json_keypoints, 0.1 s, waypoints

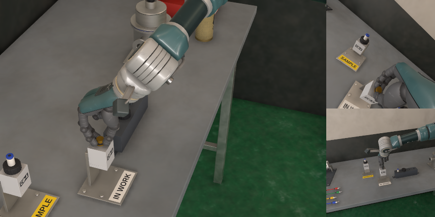R 639 32 132, 1 0 -100, 98 -18 1, 8, tips 15 34 124, 24 56 126, 7 58 125, -10 43 56, -22 42 51. Base. Camera 414 776 836, 10 -77 -63, -99 -14 1
{"arm": {"points": [638.7, 32.1, 251.8, 625.8, 34.5, 131.7, 652.9, 29.5, 131.9], "thumb": [15.4, 34.5, 124.0], "index": [24.3, 56.5, 125.6], "middle": [6.6, 57.7, 125.3], "ring": [-9.8, 42.9, 55.9], "little": [-21.8, 41.9, 50.5]}, "base": [0.0, 0.0, 0.000]}

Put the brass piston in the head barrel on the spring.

{"arm": {"points": [639.1, 31.0, 250.4, 626.9, 33.8, 130.4, 651.4, 29.3, 130.4], "thumb": [14.4, 34.5, 124.0], "index": [24.3, 55.5, 125.6], "middle": [6.6, 56.7, 125.3], "ring": [-9.9, 42.2, 56.2], "little": [-21.4, 41.9, 50.5]}, "base": [-0.8, 0.1, 0.000]}
